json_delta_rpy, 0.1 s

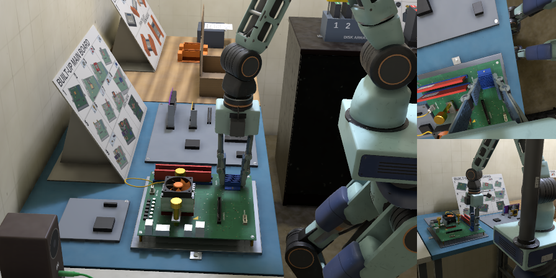R 365 137 50, 1 0 -100, -100 -7 -1, 34. Base. Camera 344 1208 727, 7 -88 -48, -100 -9 3

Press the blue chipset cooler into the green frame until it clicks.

{"arm": {"position": {"x": -0.3, "y": 0.3, "z": 0.5}, "grip": 0.00}}
